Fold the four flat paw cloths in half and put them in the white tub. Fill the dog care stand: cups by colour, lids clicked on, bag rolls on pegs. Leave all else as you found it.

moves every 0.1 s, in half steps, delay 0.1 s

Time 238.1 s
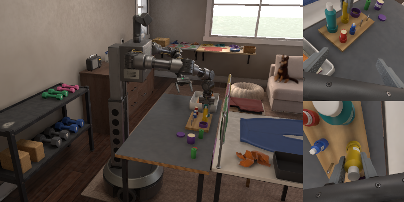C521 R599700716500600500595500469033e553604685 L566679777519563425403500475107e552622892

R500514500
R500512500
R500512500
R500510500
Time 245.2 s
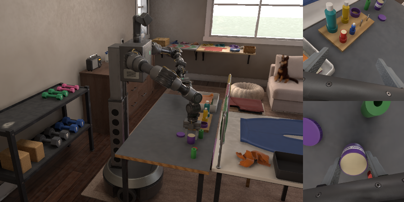C521 R563714642500600500595500469053e517607628 L566679777519563425403500475107e552622892

R500476500
R500460500
R499452503
R502450508e496458493
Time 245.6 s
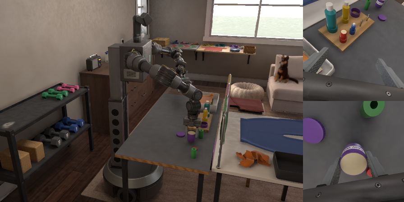C521 R563708642500600500595500469053e516604627 L566679777519563425403500475107e552622892

R508450514
R514452526
R521456539
R532468555
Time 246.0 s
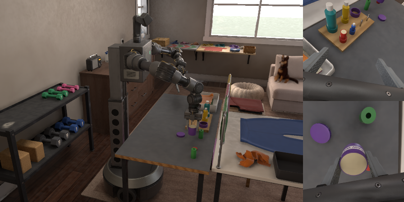C521 R565698646500600500595500469053e516597626 L566679777519563425403500475107e552622892

R541482567
R548494576
R552498579
R553498580e558494560
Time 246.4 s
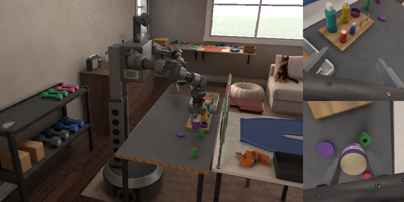C521 R573694659500600500595500469053e525596634 L566679777519563425403500475107e552622892

R553498580e557492562
R551498581e554492566
R550500580
R542504573
